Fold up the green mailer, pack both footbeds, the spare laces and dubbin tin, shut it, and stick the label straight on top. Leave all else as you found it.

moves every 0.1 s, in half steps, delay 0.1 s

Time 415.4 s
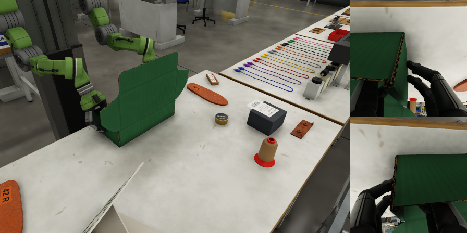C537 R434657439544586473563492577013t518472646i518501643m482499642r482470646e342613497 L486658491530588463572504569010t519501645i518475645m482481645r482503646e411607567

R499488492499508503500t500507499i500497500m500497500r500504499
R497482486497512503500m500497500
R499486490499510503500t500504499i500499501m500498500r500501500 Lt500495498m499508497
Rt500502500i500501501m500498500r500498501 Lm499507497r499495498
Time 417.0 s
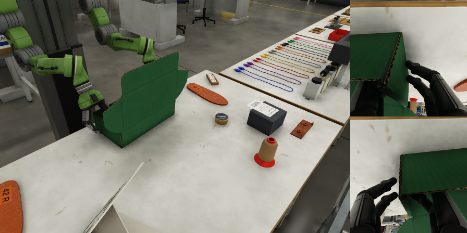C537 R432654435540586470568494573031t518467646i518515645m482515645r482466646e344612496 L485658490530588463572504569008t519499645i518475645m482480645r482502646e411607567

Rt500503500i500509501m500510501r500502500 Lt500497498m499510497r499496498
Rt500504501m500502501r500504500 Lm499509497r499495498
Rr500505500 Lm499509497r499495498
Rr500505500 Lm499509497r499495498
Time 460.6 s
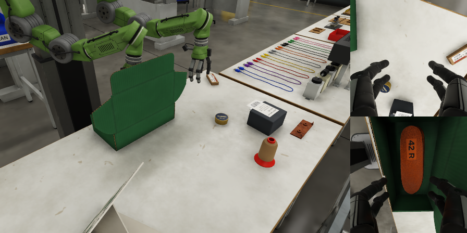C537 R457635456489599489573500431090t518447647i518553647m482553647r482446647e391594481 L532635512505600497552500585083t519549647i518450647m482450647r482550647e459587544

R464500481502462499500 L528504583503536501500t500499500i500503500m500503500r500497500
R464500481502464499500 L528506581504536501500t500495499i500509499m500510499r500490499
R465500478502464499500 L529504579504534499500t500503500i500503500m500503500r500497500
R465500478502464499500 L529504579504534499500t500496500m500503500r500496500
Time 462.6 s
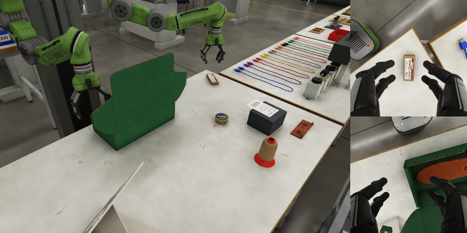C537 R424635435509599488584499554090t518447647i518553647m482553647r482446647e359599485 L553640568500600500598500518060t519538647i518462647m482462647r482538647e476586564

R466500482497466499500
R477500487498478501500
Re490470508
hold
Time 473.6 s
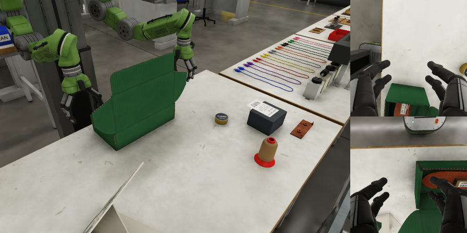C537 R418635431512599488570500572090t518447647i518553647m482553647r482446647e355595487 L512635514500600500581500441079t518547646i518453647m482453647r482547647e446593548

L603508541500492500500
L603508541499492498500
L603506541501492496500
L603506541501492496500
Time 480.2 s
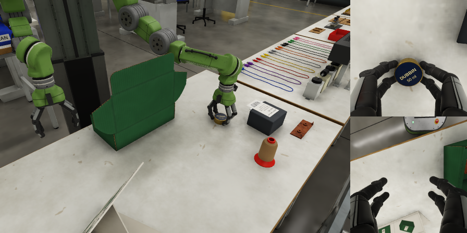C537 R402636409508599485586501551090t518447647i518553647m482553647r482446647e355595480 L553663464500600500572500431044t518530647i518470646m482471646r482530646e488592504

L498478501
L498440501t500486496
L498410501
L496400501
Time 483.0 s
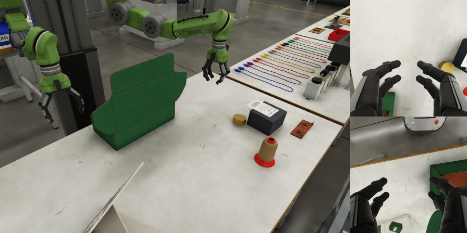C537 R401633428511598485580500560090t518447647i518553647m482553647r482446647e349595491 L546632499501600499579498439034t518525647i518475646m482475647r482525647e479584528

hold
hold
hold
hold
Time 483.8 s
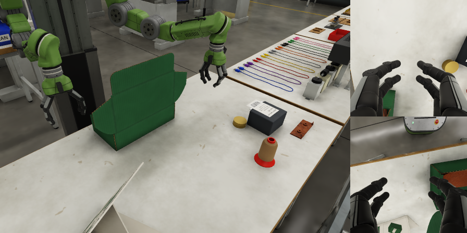C537 R403635426510599486580501560090t518447647i518553647m482553647r482446647e350595491 L541634493500600500579499438034t518525647i518475646m482475647r482525647e474586528

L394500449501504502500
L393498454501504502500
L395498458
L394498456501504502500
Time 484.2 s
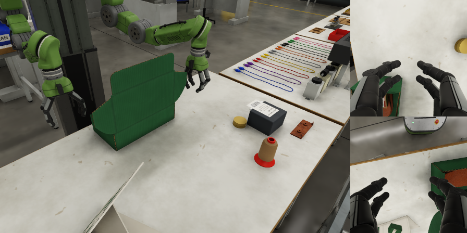C537 R404635424509599486580501560090t518447647i518553647m482553647r482446647e350595490 L521634482501600500577499436034t518525647i518475646m482475647r482525647e460589527

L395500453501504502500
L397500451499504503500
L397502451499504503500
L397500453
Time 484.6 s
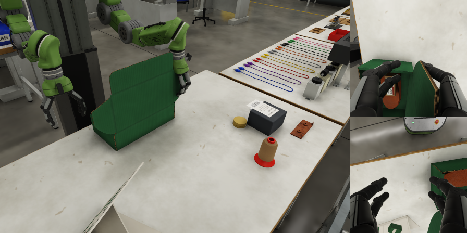C537 R403635425510599486580501560090t518447647i518553647m482553647r482446647e350595490 L500634472501600500575499434034t518525647i518475646m482475647r482525647e449590528

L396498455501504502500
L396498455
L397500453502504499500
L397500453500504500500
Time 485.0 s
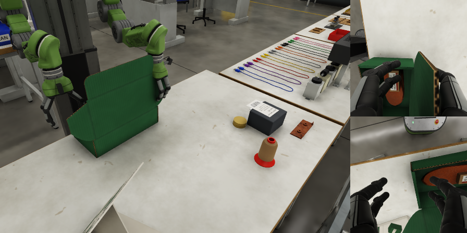C537 R403635425510599486580501560090t518447647i518553647m482553647r482446647e350595490 L480634462501600500574499432034t518525647i518475646m482475647r482525647e441590527

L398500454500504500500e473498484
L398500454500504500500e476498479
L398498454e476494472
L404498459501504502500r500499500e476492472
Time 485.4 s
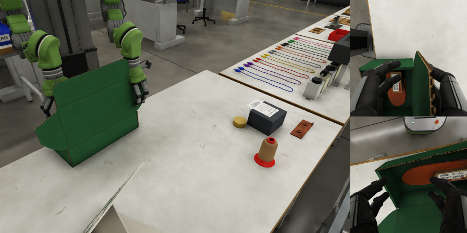C537 R404635425510599486580501560090t518447647i518553647m482553647r482446647e350595490 L459634452501600499572499431034t518525647i518475646m482475647r482526647e435589524

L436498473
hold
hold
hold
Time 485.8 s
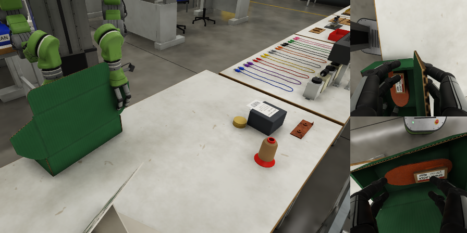C537 R403635425510599486580500560090t518447647i518553647m482553647r482446647e350595490 L446634446500600499571499429034t518525647i518475646m482475647r482526647e432588521

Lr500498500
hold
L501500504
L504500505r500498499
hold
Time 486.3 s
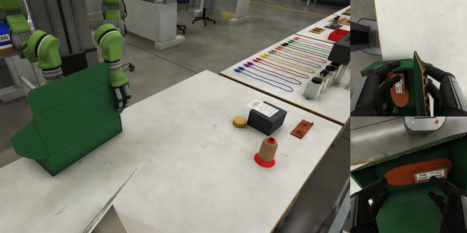C537 R403635425510599486580500560090t518447647i518553647m482553647r482446647e350595490 L446634446500600500571499429034t518525647i518475646m482475647r482525647e432588521

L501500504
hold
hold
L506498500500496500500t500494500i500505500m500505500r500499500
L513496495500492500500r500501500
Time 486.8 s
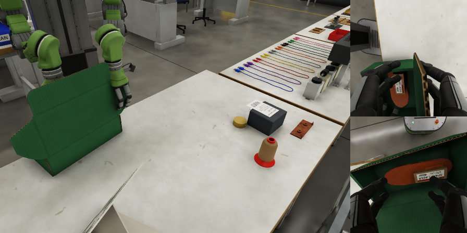C537 R403635425510599486580500560090t518447647i518553647m482553647r482446647e350595490 L446634447500600500571499429034t518525647i518475646m482475647r482525646e432588521

L517490494500488500500t500494500m500505500r500501500
L516484497500486500500t500494500i500505500m500505500
L512478498500488500500t500494500i500505500m500505500
L508478499500490500500t500494500m500505500
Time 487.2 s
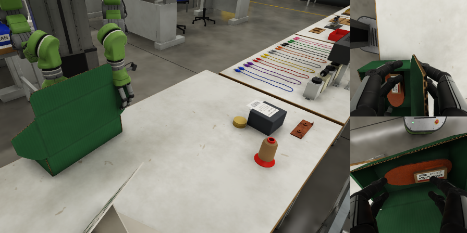C537 R403635425510599486580500560090t518447647i518553647m482553647r482446647e350595490 L449633445501600500576500435022t518518647i518480646m482480647r482525646e434587519

L503480501500494500500t500494500i500505500m500505500
L499486503t500494500i500505500m500505500
L498490501t500494500i500505500m500505500
Lt500498499i500505500m500505500
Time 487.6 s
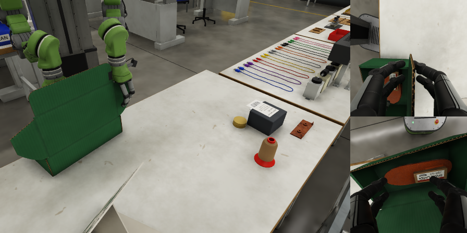C537 R403635425510599486580500560090t518447647i518553647m482553647r482446647e350595490 L450629445500600500579500439009t518511647i518486647m482486647r482526646e434584518

Lt500500499i500505500m500506500
L501500504i500505500m500506500
L508500506i500505500m500506500
L518500511t500498499i500503498m500504498r500497499
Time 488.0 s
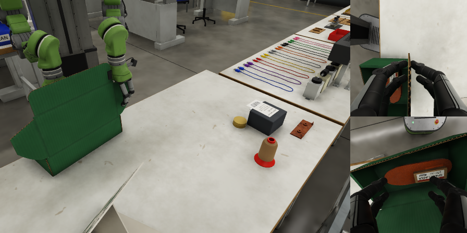C537 R403635425510599486580500560090t518447647i518553647m482553647r482446647e350595490 L450629445500600500579500438002t518509646i518491647m482492647r482526646e434584518

L537498517t500491497i500511495m500512494r500488497
L555498524500502500500t500485493i500518490m500519489r500479493
L571498529500504500500t500483492i500520489m500520489r500479493
L579498532500504500500t500482491i500521488m500516491
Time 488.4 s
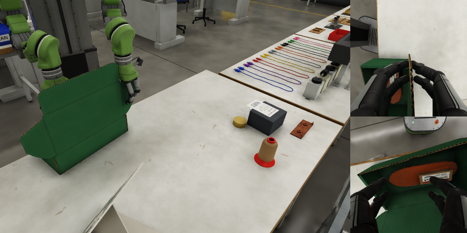C537 R403635425510599486580500560090t518447647i518553647m482553647r482446647e350595490 L457629448500600500578500438000t518508646i518494646m482498645r482515644e436585520

L586498534500504500500i500521489m500514492r500489496
L588498535500504500500t500484492r500490496
L589498537499504498500
L589498537499504498500
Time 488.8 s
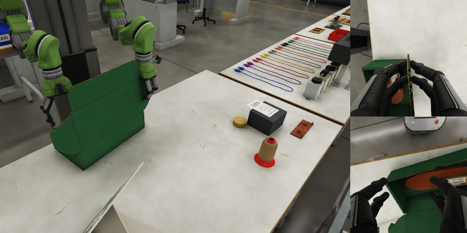C537 R403635425510599486580500560090t518447647i518553647m482553647r482446647e350595490 L474629454499600500576501435000t518508646i518494646m482499644r482513643e442585521

L588498535499504498500
L588498535500504500500
L581498534499504498500
L574498530499504498500
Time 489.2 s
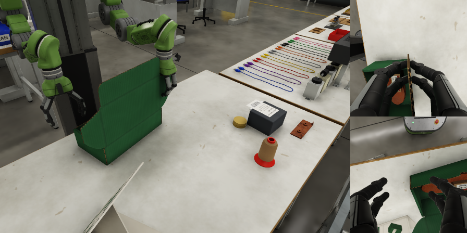C537 R403635425510599486580500560090t518447647i518553647m482553647r482446647e350595490 L492629462499600500574501433000t518508646i518494646m482499644r482513643e449586522

L559496524m500513493
L542498519499502498500
L525498512
L513496508t500483491r500489495
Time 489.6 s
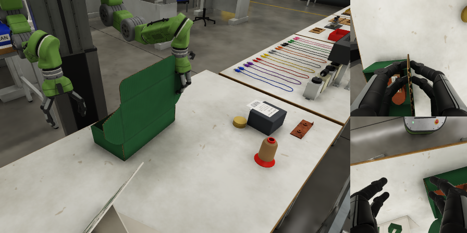C537 R404635425510599486580501560090t518447647i518553647m482553647r482446647e350595490 L505629467500600500573500431000t518508646i518494646m482499644r482513643e455585522

L506498504
L501498502500500500500
hold
Li500521488m500512494
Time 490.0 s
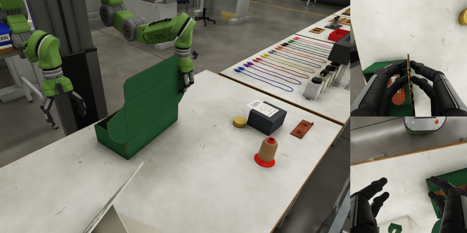C537 R403635425510599486580501560090t518447647i518553647m482553647r482446647e350595490 L507629467500600500573500431000t519507646i518494646m482498645r482513643e456585522

hold
hold
L496498501
L494496502
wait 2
L498498501
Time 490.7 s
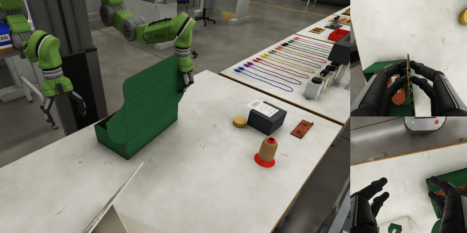C537 R404635425510599486580501560090t518447647i518553647m482553647r482446647e350595490 L507629467500600500573500431000t519507646i518494646m482498645r482513643e456585522

hold
Lt500491496i500511495m500506498r500494498
L498498501t500499500i500501500m500501500r500499500
Lt500501500i500499500m500499500r500501500
Lt500502500i500499500m500499500r500502500
Lt500502499i500498499m500498499
Lt500502499i500498499m500497499r500503499
Lt500509500i500489500m500486501r500510502
Lt500514501i500484501m500480502r500518503
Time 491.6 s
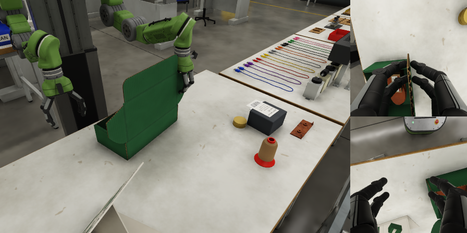C537 R403635425510599486580501560090t518447647i518553647m482553647r482446647e350595490 L507628467500600500572500431004t519511646i518491646m482496645r482515643e456585522

Lt500518501i500480501m500477502r500522503
Lt500519500i500480500m500478500r500523501
Lt500518500i500480500m500479500r500522501
Lt500518500i500481500m500480500r500520500
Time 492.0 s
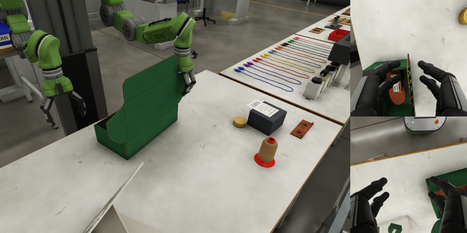C537 R403635425510599486580501560090t518447647i518553647m482553647r482446647e350595490 L507629467500600500572500431042t519530647i518472647m482472647r482537647e456585522

Lr500512500
Lr500504500
Lr500499500
Lr500497500
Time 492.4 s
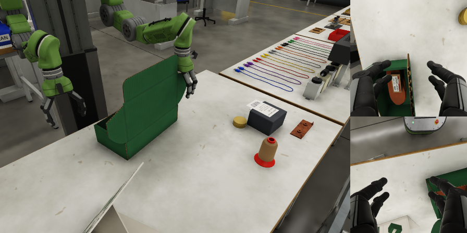C537 R403635425510599486580501560090t518447647i518553647m482553647r482446647e350595490 L507629467500600500572500431077t519547647i518454647m482454647r482555647e456585522

Lr500496500
Lr500495500
L506500513r500495500
Re502498499 L522500533e508512512
L533500548
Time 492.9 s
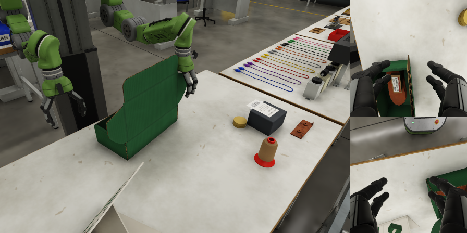C537 R403635425510599486580500560090t518447647i518553647m482553647r482446647e350595490 L508629469500600500573500431079t519548647i518453647m482453647r482549647e456585522

L537502553
L537502553
L537502553
L543508545500506500500
